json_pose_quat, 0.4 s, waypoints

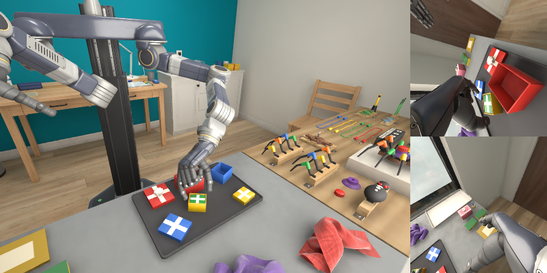R 582 -88 273, 24 62 -75, 72 -63 -29, 96, tips 15 -12 123, 21 106 124, 4 106 125, -13 107 122, -28 104 102. L 625 263 61, 50 8 -86, -16 99 0, 39, tips 15 -10 125, 15 -83 126, 6 -44 74, -10 -40 66, -21 -39 59. Base. Camera 1029 140 451, -84 29 -45, 31 95 4
{"right": {"position": [0.582, -0.088, 0.273], "rotation": [0.263, -0.869, -0.343, -0.240], "gripper": 0.096, "thumb": [0.015, -0.012, 0.123], "index": [0.021, 0.106, 0.124], "middle": [0.004, 0.106, 0.125], "ring": [-0.013, 0.107, 0.122], "little": [-0.028, 0.104, 0.102]}, "left": {"position": [0.625, 0.263, 0.061], "rotation": [0.261, -0.076, 0.962, 0.019], "gripper": 0.039, "thumb": [0.015, -0.010, 0.125], "index": [0.015, -0.083, 0.126], "middle": [0.006, -0.044, 0.074], "ring": [-0.010, -0.040, 0.066], "little": [-0.021, -0.039, 0.059]}, "base": [0.000, 0.000, 0.000]}

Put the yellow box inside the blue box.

{"right": {"position": [0.582, -0.088, 0.272]}, "left": {"position": [0.624, 0.263, 0.056], "rotation": [0.293, 0.151, 0.943, -0.049], "gripper": 0.038, "index": [0.015, -0.084, 0.126], "ring": [-0.010, -0.040, 0.065]}}
